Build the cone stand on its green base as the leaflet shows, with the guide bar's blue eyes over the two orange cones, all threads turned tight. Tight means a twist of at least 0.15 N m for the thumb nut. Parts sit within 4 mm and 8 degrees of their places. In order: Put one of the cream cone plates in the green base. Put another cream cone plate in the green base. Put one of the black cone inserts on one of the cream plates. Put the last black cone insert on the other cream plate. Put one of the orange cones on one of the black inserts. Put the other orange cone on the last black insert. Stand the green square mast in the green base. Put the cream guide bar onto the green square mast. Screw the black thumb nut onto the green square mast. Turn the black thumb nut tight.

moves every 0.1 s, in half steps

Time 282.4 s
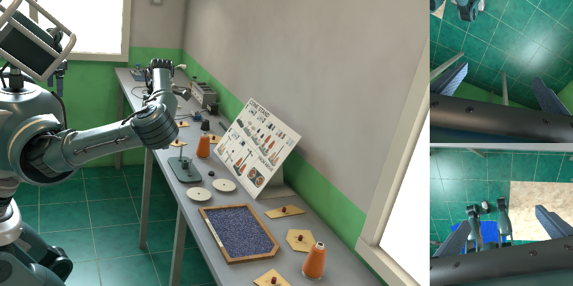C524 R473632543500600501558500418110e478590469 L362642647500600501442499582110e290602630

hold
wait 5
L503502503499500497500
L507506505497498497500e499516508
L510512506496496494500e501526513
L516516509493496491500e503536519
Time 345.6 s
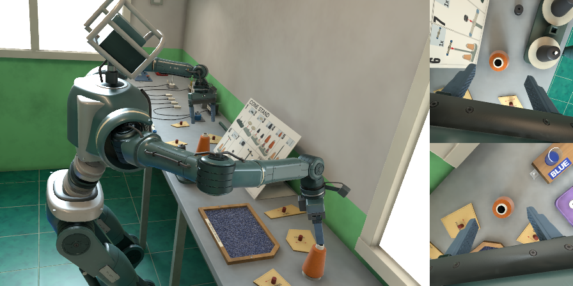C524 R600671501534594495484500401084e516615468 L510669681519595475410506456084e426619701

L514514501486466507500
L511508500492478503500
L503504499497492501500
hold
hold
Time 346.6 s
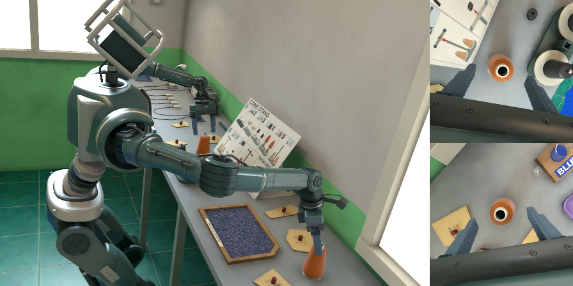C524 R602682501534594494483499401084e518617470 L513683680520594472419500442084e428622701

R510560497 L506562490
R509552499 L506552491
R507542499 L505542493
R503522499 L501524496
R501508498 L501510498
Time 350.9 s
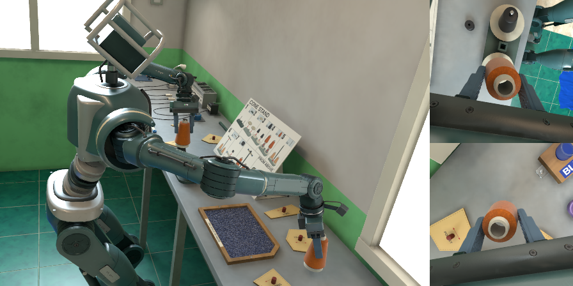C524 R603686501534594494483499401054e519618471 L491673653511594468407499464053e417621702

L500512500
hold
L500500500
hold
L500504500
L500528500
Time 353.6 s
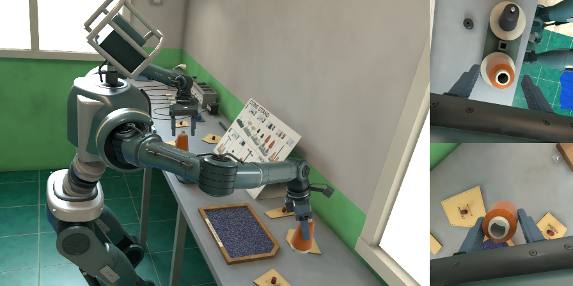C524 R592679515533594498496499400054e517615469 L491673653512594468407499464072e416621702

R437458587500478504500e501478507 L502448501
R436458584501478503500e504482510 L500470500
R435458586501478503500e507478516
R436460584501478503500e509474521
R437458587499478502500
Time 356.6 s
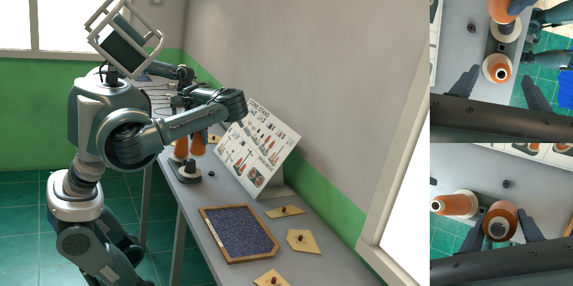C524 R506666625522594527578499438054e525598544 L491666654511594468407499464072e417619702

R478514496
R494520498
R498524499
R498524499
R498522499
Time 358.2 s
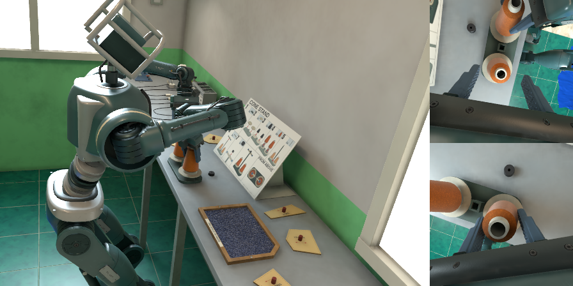C524 R504685624523594527578499438054e526607549 L491666654511594468407499464072e417619702

R500502500502498501500
hold
hold
R500502500500500500518 L500500500
hold
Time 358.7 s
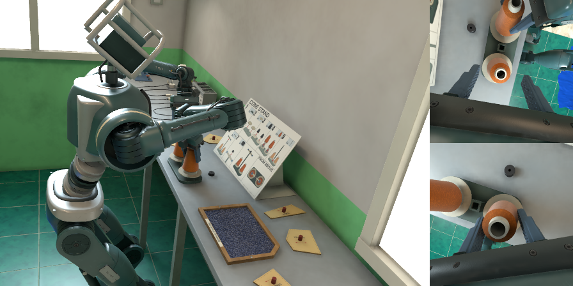C524 R504685624522593528579499438054e526607549 L491666653511594468407499464072e417619702

hold
hold
hold
hold
R500468500 L500468500
R500436500 L502438501
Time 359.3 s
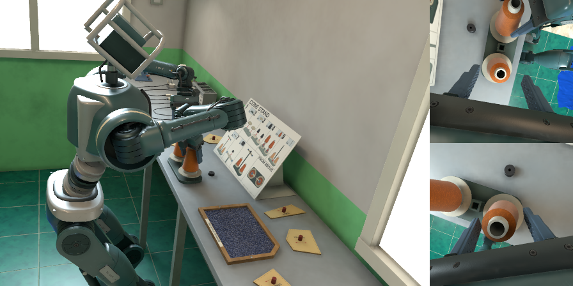C524 R503683624522593528579499438072e526606548 L491664654511594468407499464072e417618702

R502414501 L500426500
R502408501500502500492 L500436500
R501406503e488452482 L500462500
R501408503e485454483 L500486500
R502418501498500499492e487462484 Le502492501
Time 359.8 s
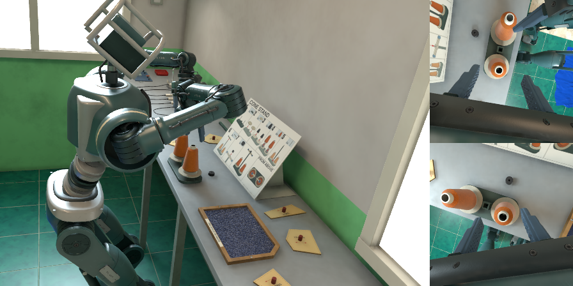C524 R503660624522593528578500438064e524594543 L491651653512594468407499464072e418615701

R502436501e489470489
R500464500500500500492e494484493
R500486500
R500500500500500500492
hold
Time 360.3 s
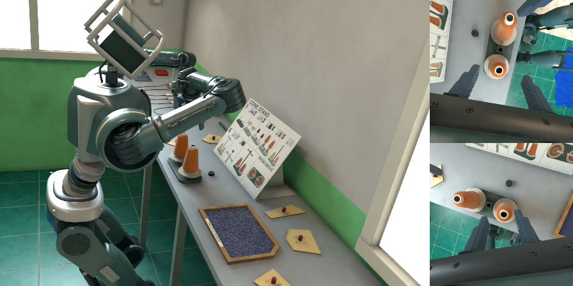C524 R503651624522593528579499438044e522590542 L491651653511594468407499464072e418615701

R500500500500500500492
hold
hold
B500503502
B500507506
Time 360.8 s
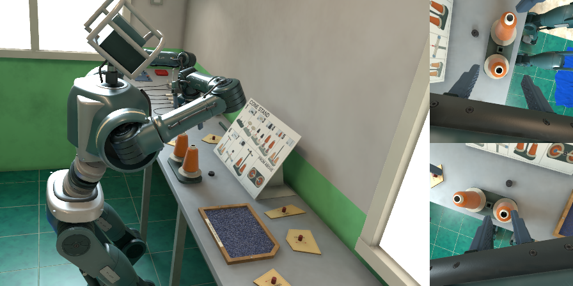C524 R503651624522593528579499438032e522590542 L491651654511594468407499464072e417615702

B500513510
B500518514
B500522517
B500526520
L500500500 B500529523
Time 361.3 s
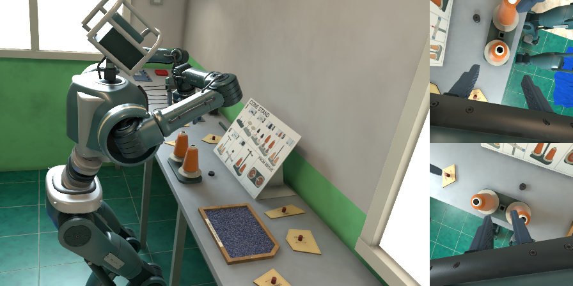C524 R497651637521593529582499442032e520590556 L483651666513594468409499459072e407615710

B500532525
B500535527
B500537529
B499538530
B499539531
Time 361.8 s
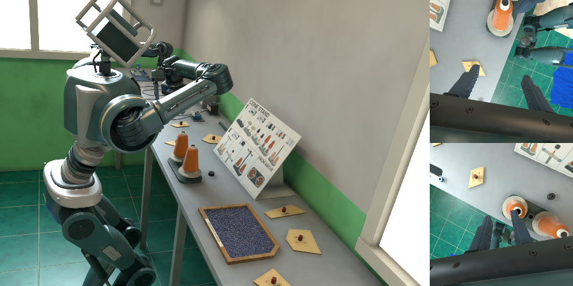C524 R484651658518593530587499450032e513590582 L467651686516594470413499451072e386614724

B499539530
B500538530
B500536529
B500535528
R500500500 B500533525
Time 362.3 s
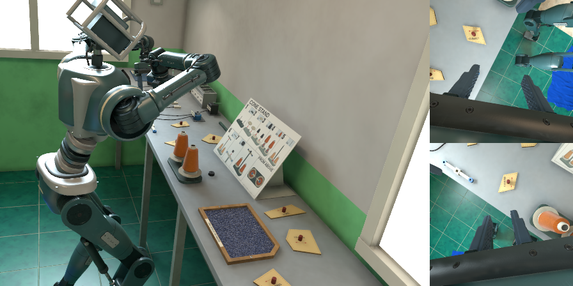C524 R466651682515593532591499460032e504590610 L446651708519594471419499442072e361615737

B500530523
B500526521
B500521517
B500517513
B500512510
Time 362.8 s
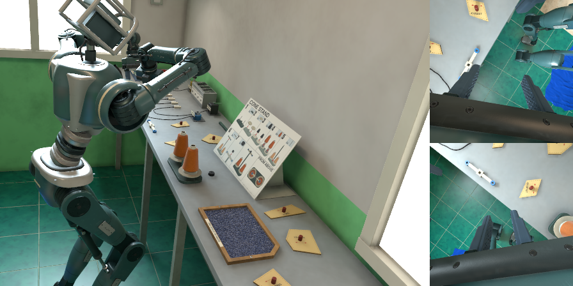C524 R451651699512593533594499467032e495590627 L429651723522594473423499436072e345615744

B500507506
B500503503
B503504504
B507509509
B512515515
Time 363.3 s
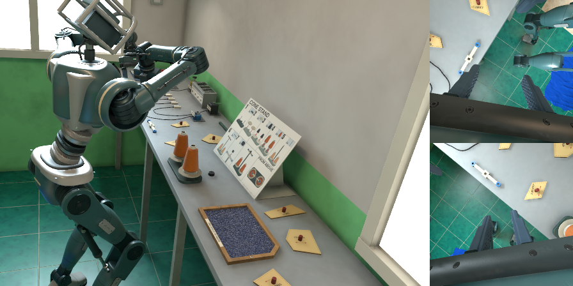C524 R448650703511593534595500469032e494590632 L426651726522594474425499434072e341614746

L499502504500500500500 B516521520
B520526526
B524531530
B526534533
B527536535
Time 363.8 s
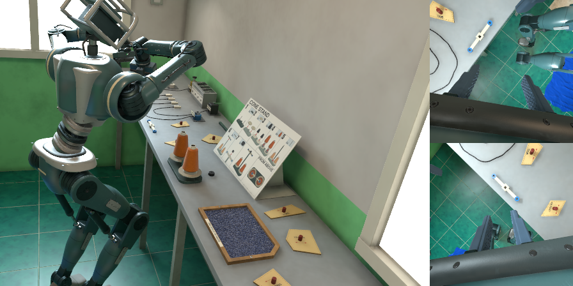C524 R439651726508593535598499478032e491590659 L414651746524594476431499427072e328614758

B528538537
B529539538
B529538538
B528537537
B526535534
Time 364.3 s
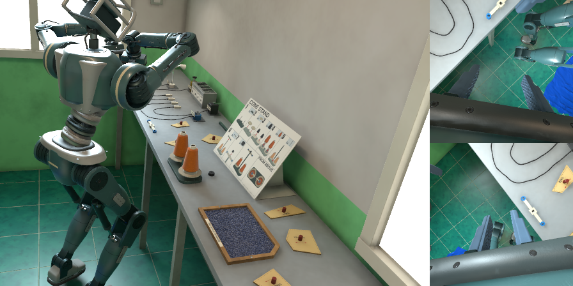C524 R422651755504594535600499492032e483590697 L395651773527594479442499419072e307614772

B524531531
B521526527
B517522522
B513517516
B509512511
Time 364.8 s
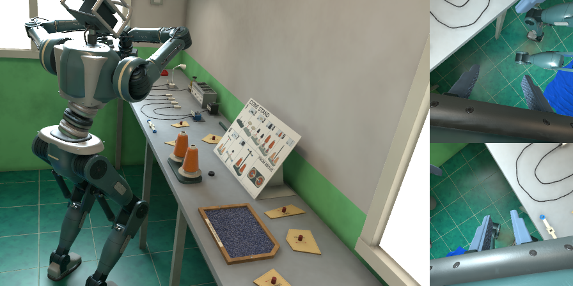C524 R408651774500594535600499501032e474590721 L380651789529594482450499414072e293614780

B504505506
hold
hold
hold
hold
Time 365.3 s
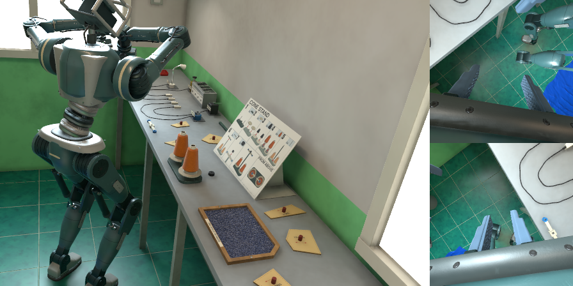C524 R406651775500593536600499502032e473590723 L378651790529594482450499413072e291614781

hold
hold
R527506498501514507500
R552512495501528513500
R565514494502536516500
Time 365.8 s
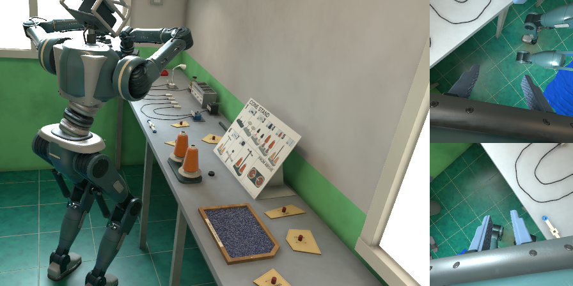C524 R411652775499593536600504492032e478591721 L378651790529594482450499413072e291614781

R565514494502536516500
R565514494502536516500
R565514494502534516500
R565514494501534518500
R564514496501536518500
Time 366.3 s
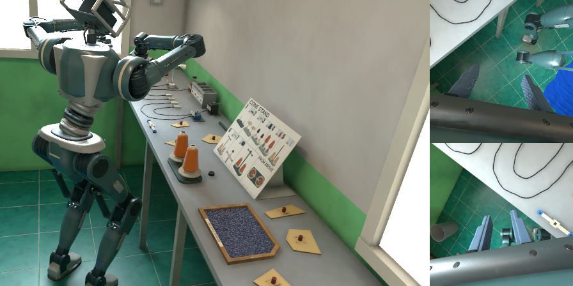C524 R428655773497592539590519462032e492596711 L378651790529594482450499413072e291614781

R564514496501536518500
R564512496500534515500e540514454
R565512494500534517500e539516451
R565512494501534518500e537518450
R563514493501534518500
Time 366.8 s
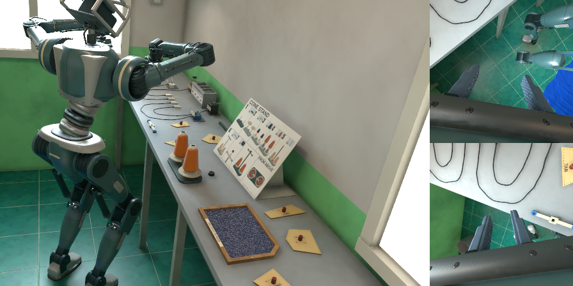C524 R445659772495591542570533437032e503601699 L378651790529594482450499413072e291614781

R564514496501534518500
R564514496500534517500
R564514496500534517500
R562512495499534519500
R564512496501534520500
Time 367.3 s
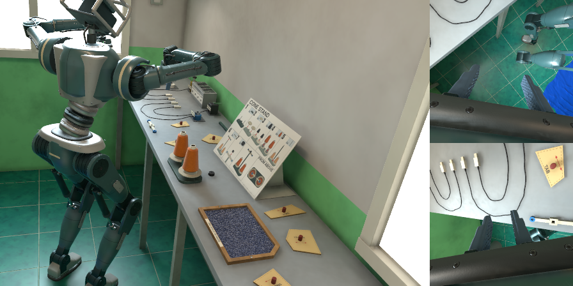C524 R462662770493590544541543419032e510607686 L378651790529594482450499413072e291614781

R564514496501534520500
R565514494499534519500
R565514494499534519500
R564512496501534520500
R564514496501534520500e507510462
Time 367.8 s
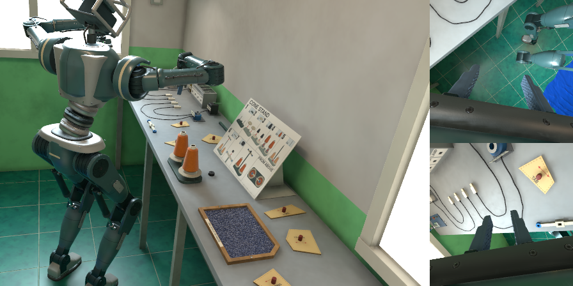C524 R477666769491588546510547412032e514614675 L378651790529594482450499413072e291614781

R564514496499534519500e505508465
R564512496499532519500
R565514494498532521500
R565514494498532521500
R566514496498534521500
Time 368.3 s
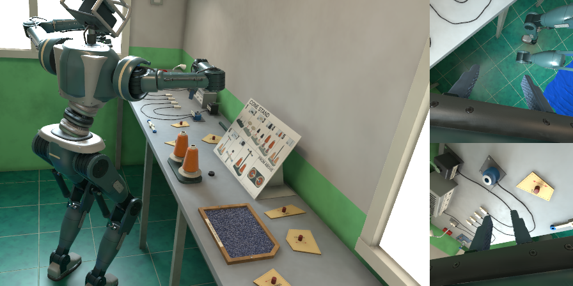C524 R494669767489587549475545414032e515617667 L378651790529594482450499413072e291615781

R564512496499532519500
R564512496498532521500
R565514494498532521500
R565514494498532521500
R567514494498532521500
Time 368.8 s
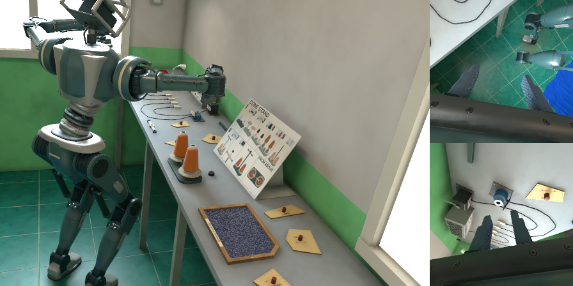C524 R513673765487585551441535427032e516621663 L378651790529594482450499413072e291615781

R564514496498532521500
R564514496497532523500
R567514494496532522500
R567514494496532522500e500504511
R564514496498532521500e500502511
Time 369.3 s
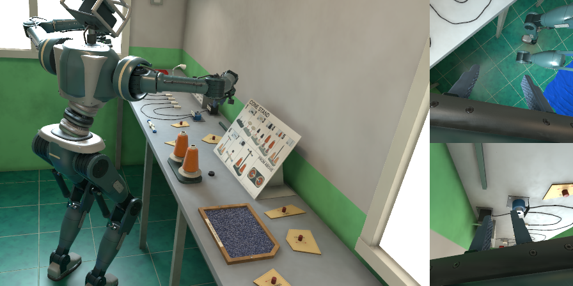C524 R530677764484583553417518447032e516623664 L378651790529594482450499413072e291615781

R564512496498532521500
R560512496496530520500
R538508498497518514500
hold
hold
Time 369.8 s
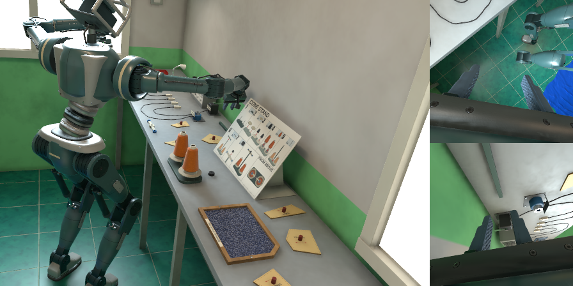C524 R541679763483582555407505464032e516624667 L378651790529594482450499413072e291614781

hold
hold
hold
R501500498
hold
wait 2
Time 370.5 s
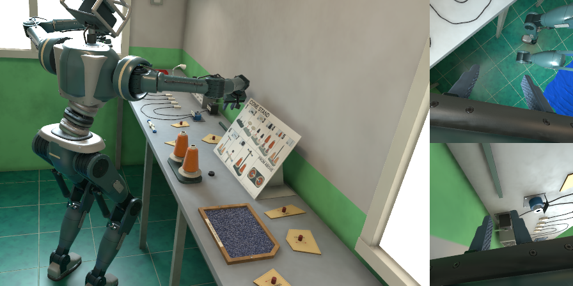C524 R541679763483582555407505464032e516624667 L378651790529594482450499413072e291614781

R500530504
R501560507500502500500
R501578509
R500574511
R500572511
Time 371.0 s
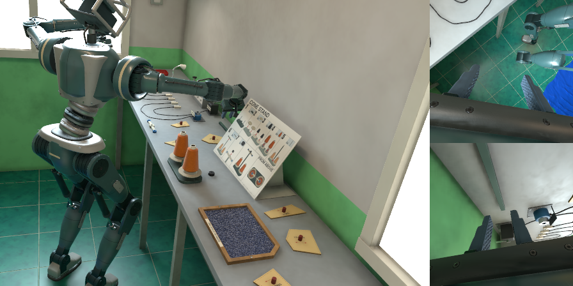C524 R542693764484582555406505465032e516630671 L378651790529594482450499413072e291614781

R499572513
R499564514
R497552514
R497528507
hold
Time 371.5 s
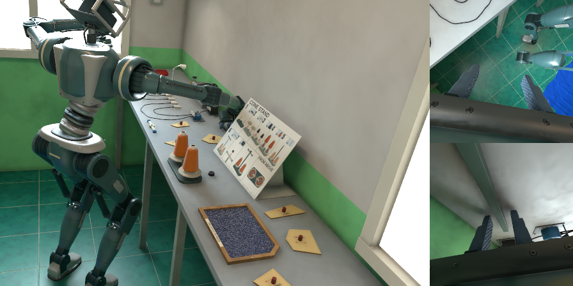C524 R541707767484582555407505465032e514637677 L378651790529594482450499413072e291614781

hold
R500500500
R500500500501500498468
hold
R500500500
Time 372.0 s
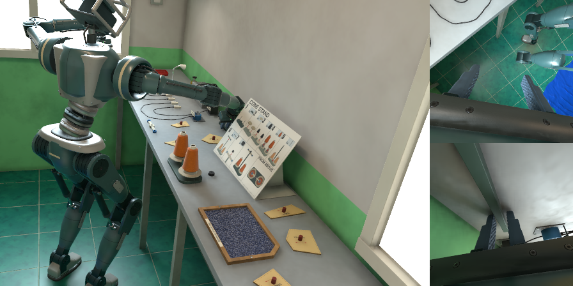C524 R541707767484582555407506465015e514637676 L378651790529594482450499413072e291614781

hold
hold
hold
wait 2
R497462497
R490424492499500502500e509452473
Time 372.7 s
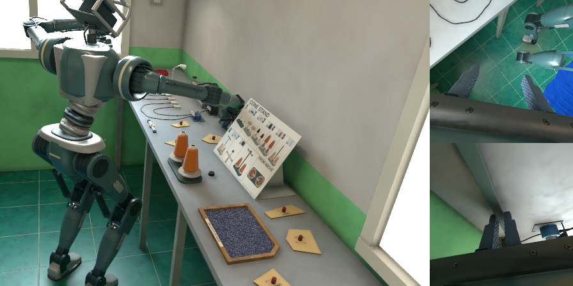C524 R541702767484582556406506465011e514636675 L378651790529594482450499413072e291614781

R470400488e511444457
R442406488499498504500e508450454
R425412483
R422414480
R419422472
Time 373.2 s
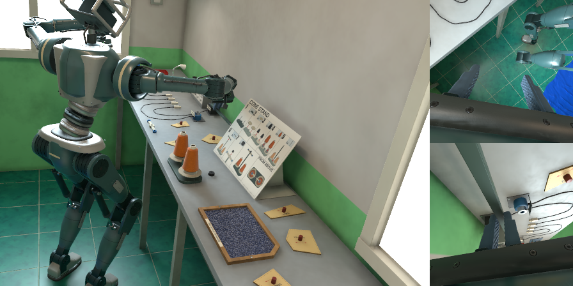C524 R525679763483582555407504465011e516623662 L378651790529594482450499413072e291614781

R418426467
R427436467500500500500
R438450471501500498500
R464472483
R485490494500500500500
